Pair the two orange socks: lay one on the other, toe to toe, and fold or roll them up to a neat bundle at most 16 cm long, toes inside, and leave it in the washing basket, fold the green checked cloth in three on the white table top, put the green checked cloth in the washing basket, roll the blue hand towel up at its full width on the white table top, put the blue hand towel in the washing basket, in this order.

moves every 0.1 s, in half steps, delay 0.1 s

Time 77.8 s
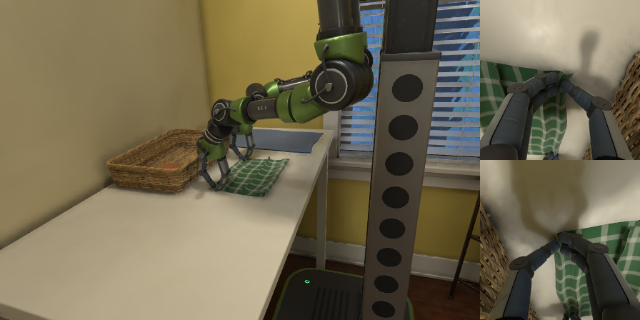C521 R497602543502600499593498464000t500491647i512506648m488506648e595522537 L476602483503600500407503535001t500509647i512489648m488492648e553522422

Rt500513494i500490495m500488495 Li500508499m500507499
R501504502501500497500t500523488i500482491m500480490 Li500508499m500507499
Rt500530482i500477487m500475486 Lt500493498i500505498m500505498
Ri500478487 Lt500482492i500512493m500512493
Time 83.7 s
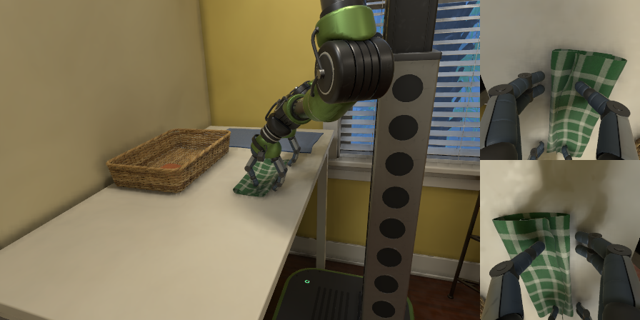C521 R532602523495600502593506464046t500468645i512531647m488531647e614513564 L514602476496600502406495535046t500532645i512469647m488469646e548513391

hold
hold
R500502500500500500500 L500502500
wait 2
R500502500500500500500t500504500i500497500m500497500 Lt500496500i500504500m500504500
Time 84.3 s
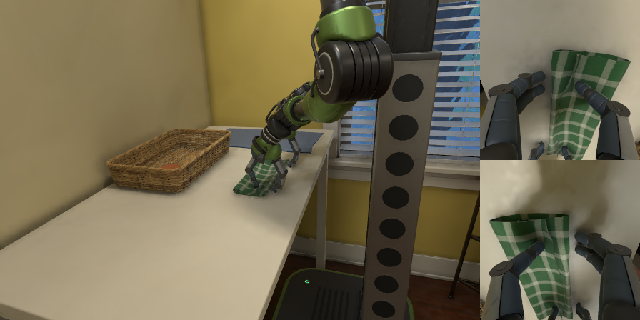C521 R532602523495600502593505465046t500468645i512530646m488531646e614513564 L514602476496600502406496535046t500532645i512470646m488469646e547513391

R500502500499500498500t500505500i500496500m500496500 L498502501500500500500t500495500
Ri500496500 L498502501499500498500t500495500i500505500m500505500
R497502499499500498500t500505500i500496500m500496500 Lt500495500m500504500
Rt500505500i500496500m500496500 Lt500495500i500504500m500504500
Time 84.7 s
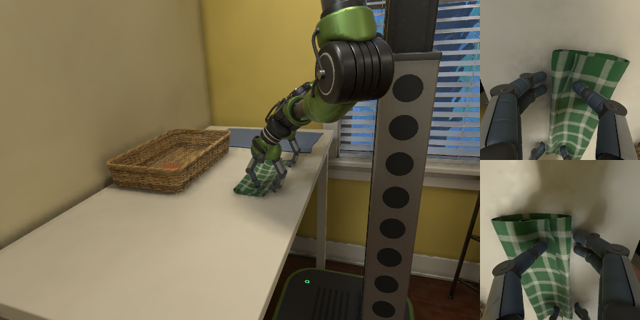C521 R532602523496600502593504465038t500472645i512527646m488528646e614513563 L514602476497600502406496535036t500527645i512473646m488474646e548513391

R497502499499500498500i500496500m500496500 L500502500501500497500t500495500i500504500m500504500
Rt500505500i500496500m500496500 Lt500495500i500504500m500504500
R500502500498500496500i500496500m500496500 L500500500500500496500t500495500i500504500m500504500
Rt500504500i500496500m500496500 Lt500495500i500504500m500504500
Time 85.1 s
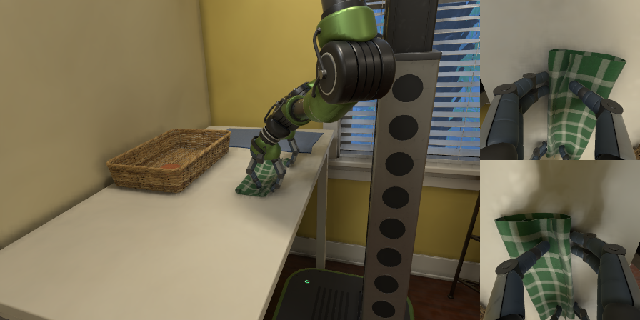C521 R532602523497600501593503465029t500477645i512523646m488523646e614513562 L514602476498600502406497535027t500521645i512477646m488478646e549513391

R503502501500500496500t500504500i500496500m500496500 Lt500495500i500504500m500504500
R503502501500500496500t500504500i500496500m500496500 L500502500498500496500t500495500i500504500m500504500
Rt500504500i500496500m500496500 Lt500495500i500504500m500504500
R500502500498500496500t500504500i500496500m500496500 L500502500498500496500t500495500i500504500m500504500
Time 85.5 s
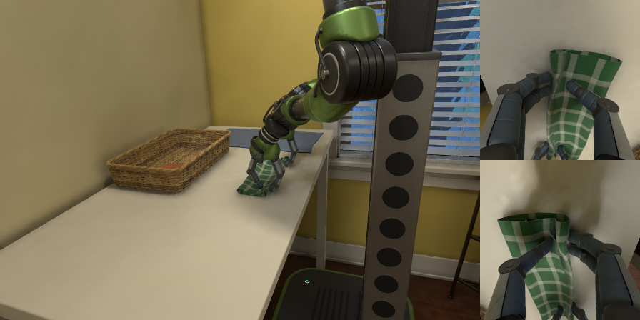C521 R532602523498600501594502465021t500480645i512518646m488519646e614513562 L514602476500600501406499535019t500517646i512480646m488482646e550513392

R500502500498500496500t500504500i500496500m500496500 Lt500495500i500505500m500505500
R500502500498500496500t500504500i500496500m500496500 L502502499498500496500t500494500i500505500m500505500
R503502501498500496500t500505500i500496500m500495500 Lt500499500i500505500m500505500
R503504501500500496500i500495500m500495500 L502504499498500496500i500506500m500506500
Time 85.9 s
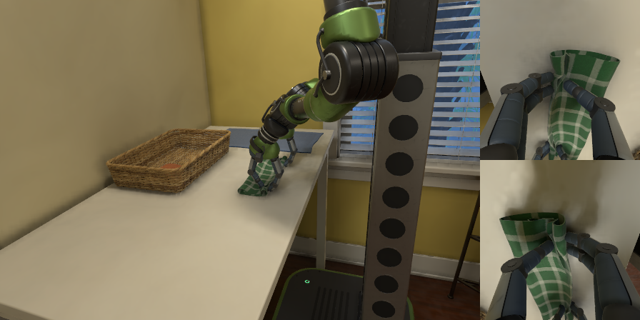C521 R532602523500600500594500465016t500483646i512515647m488517647e615513561 L514602476501600501406501535012t500514646i512483647m488485647e550513393

R503504501500500496500t500499500i500495500m500495500 L499504498i500506499m500507499
Rt500499500i500494500m500494500 Li500507499m500507499
Ri500494500m500493500 L499504498499500498500i500506499m500507499
Ri500494500m500493499 Li500505500m500506500
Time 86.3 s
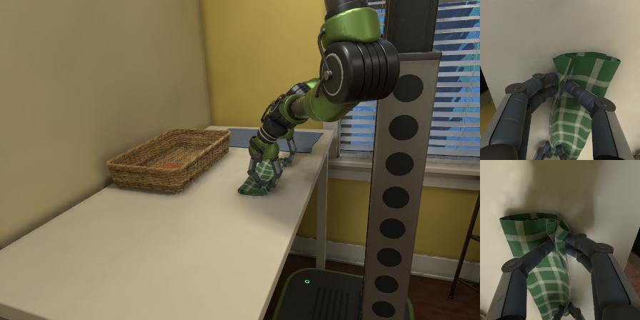C521 R532602523501600500594499465012t500483645i512510647m488514648e615513560 L514602476502600500406501535006t500514646i512489646m488491647e551514393

Ri500493499m500491498 Li500505500m500506500
Ri500492499m500496498 Li500505500m500506500
Ri500492499 Li500505500m500507499
Rt500506498i500494497m500492497 Li500506500
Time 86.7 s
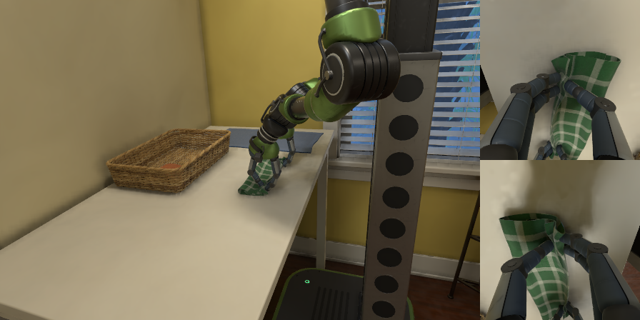C521 R532602523501600500594499465010t500482646i512506648m488512648e615513560 L514602476502600500406502535003t500514646i512493647m488495648e551514393

Rt500517493i500487493m500484494 Li500506500
Rt500526487i500481488m500477490 Lt500492497i500506497m500508496
Rt500524487i500481489m500480490 Lt500481491i500513492m500516491
Lt500472485i500520488m500524487
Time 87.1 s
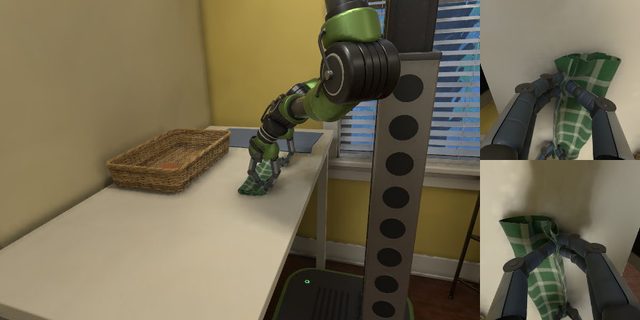C521 R532602523501600500594499465000t500488643i512502646m488504645e615514560 L514602476502600500406502535000t500514645i512498646m488497647e551514393

Lt500472484i500519488m500524486
L500502500i500518489
hold
hold
R496484502502500508500 L494484501504500507500
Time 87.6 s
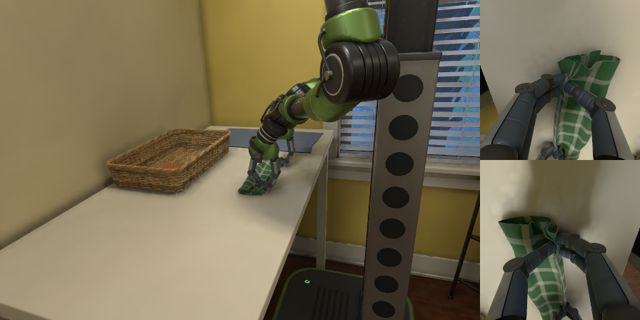C521 R532602523501600500594499465000t500488643i512502646m488504645e615513560 L514602476502600500406502535000t500512645i512499645m488497647e551514393

R493464504507500517500 L488464504507500517500
R488438507511500528500 L480438506511500528500m500523487
R485416506515500537500 L477418508514500538500
R485402506515500542500 L479402507515500542500
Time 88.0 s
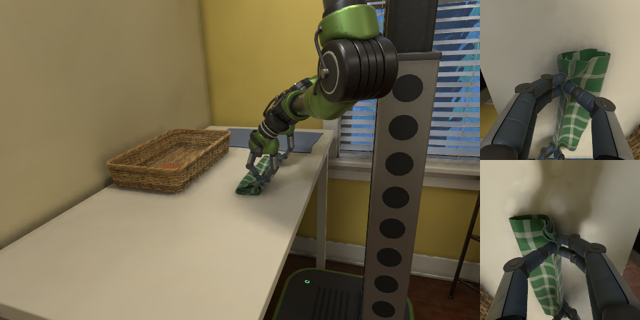C521 R530594524489599505593512465000t500489643i512502646m488503645e615511567 L512594477490599505407489535000t500512644i512499645m488499646e547512388

R488392504516500543500 L482392505516500543500
R492386502515500542500 L488386504515500542500
R496382500514500540500 L494382501517498541500
R495384503514500538500 L495384503515498537500
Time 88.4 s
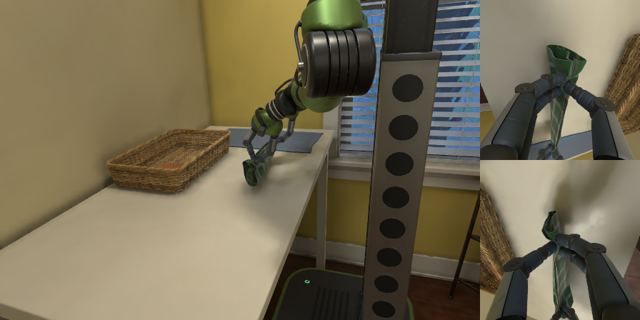C521 R528579524469594512588533467000t500489643i512502646m488503645e610508577 L509579478470595512411468534000t500512644i512499645m488499646e539509383

R491390505513500534500 L488390504513498534500
R479404511512500530500 L476406510512500530500
R465420519510502524500 L464420517509500525500
R447442528508502519500 L446442526506500520500
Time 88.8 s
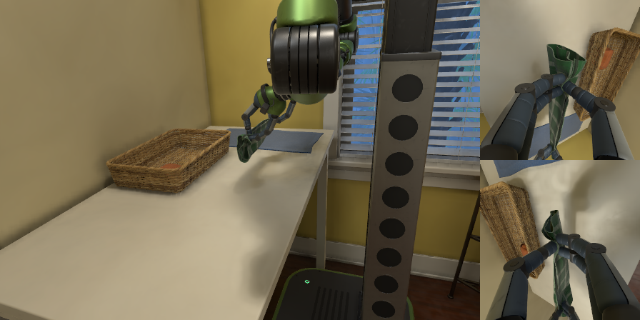C521 R525560526451585518580552470000t500489643i512502646m488503645e603506587 L505560480452586519420448530000t500512644i512499645m488499646e527506381

R431458537 L432458534
R414474543 L416476542
R404486549 L406486548
R395494554 L396494551
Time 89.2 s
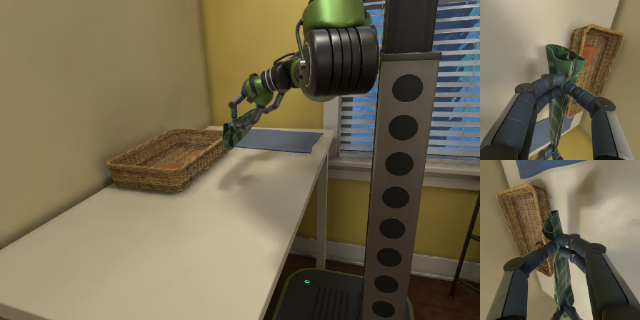C521 R512555532448583520577556470000t500489643i512502646m488503645e618507573 L493555486448583520422444529000t500512644i512499645m488499646e545509384

R390498557 L390498552
R386500559 L386498554
R384498559 L384498555
R384498559500500500500 L385500557
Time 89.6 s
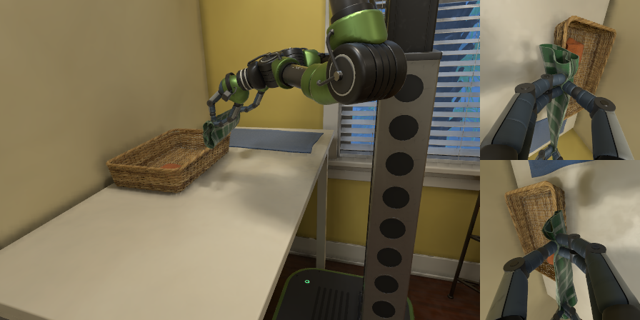C521 R495555541448583520577556470000t500489643i512502646m488503645e620513550 L476555494448583520422444529000t500512644i512499645m488499646e556516400

R384498559 L385500557500500500500
R386498559499500498500 L387498556499500498500
R386498559 L387498556
R388496558 L389498555
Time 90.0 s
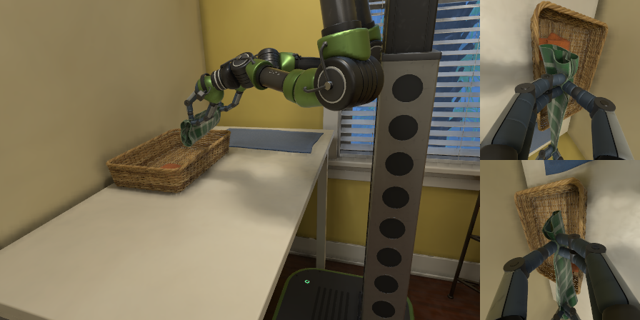C521 R477555550449584520578555470000t500489643i512502646m488503645e605520539 L458555503449584520422445529000t500512644i512499645m488499646e551521418

R388496558 L389498555
R390496557500500500500 L390498554501500497500
R390496557 L390496554
R391496556499500498500 L392496553
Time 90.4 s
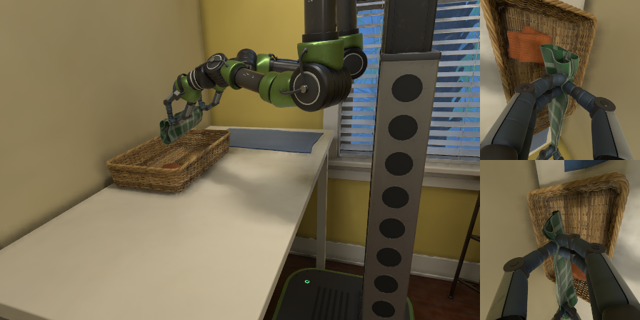C521 R459555559449584520578555470000t500489643i512502646m488503645e587523536 L440555512450584520421446529000t500512644i512499645m488499646e540524433

R391496556 L392496553
R393498555 L392498553500500500500
R395502554 L396502551
R406520548 L406522545
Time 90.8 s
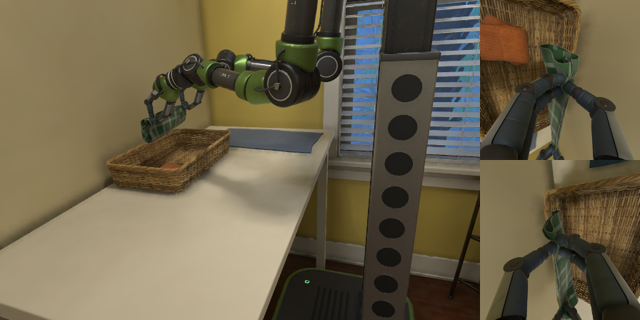C521 R441555568450584519579554470000t500489643i512502646m488503645e568523539 L422555521450585520421447529000t500512644i512499645m488499646e527522446

R420544541502500504500 L420544538501500502500
R441574529 L440574528502500504500
R458596518 L458596518
R475610509500500500500 L475612509500500500500
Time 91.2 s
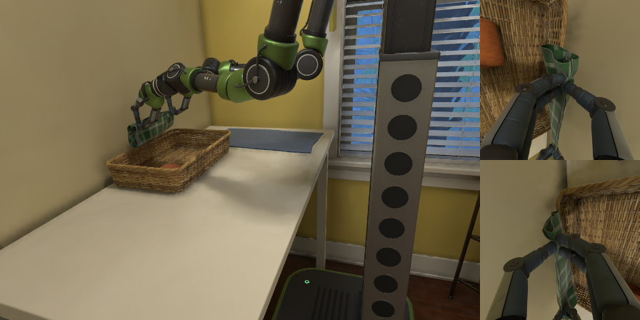C521 R429564573449584520578555470000t500489643i512502646m488503645e556521541 L410565526450584520421446529000t500512644i512499645m488499646e518519453

R488618504497500495500 L490618503497502495500
R505620497494500485500 L508618498494502485500
R520614491490500476500 L523614492490502476500
R537604485487500466500 L538604486487500466500
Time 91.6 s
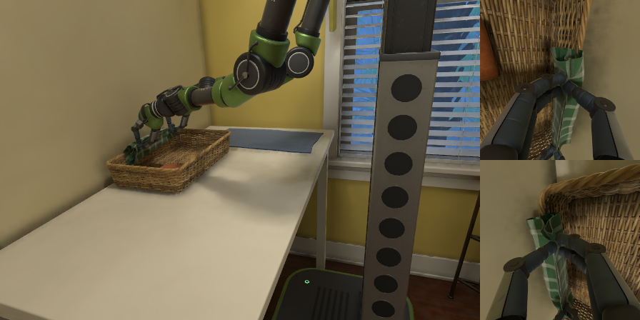C521 R428583574454587518581549469000t500489643i512502646m488503645e550519543 L410583527455587518418451531000t500512644i512499645m488499646e512516457

R550590480484500461500 L550592480484500461500
R552568479485500463500 L550568480486500462500
R546546480488498470500 L547546482488500470500
R531526486491498480500 L530524488493500479500
